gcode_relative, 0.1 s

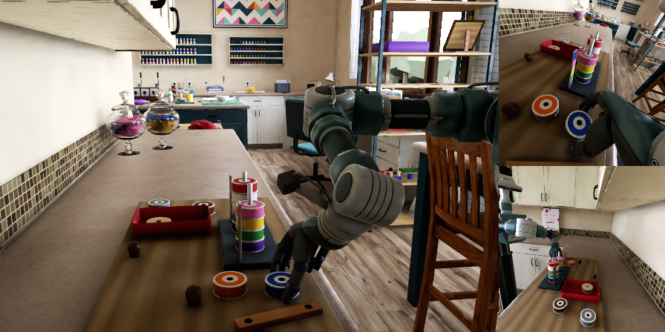R 454 109 31, 38 12 -92, 29 -96 0, 69, tips 15 5 124, 24 88 125, 6 89 125, -10 40 66, -21 39 60. Base. Camera 373 745 366, 21 -95 -22, -98 -21 0

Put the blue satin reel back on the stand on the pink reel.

G91 G1 X0.0 Y0.0 Z0.0 A0.0 B0.0 C0.0 S61.0
M100 (thumb) 0.0 3.0 0.0
M100 (index) 0.0 -2.0 0.0
M100 (middle) 0.0 -2.0 0.0
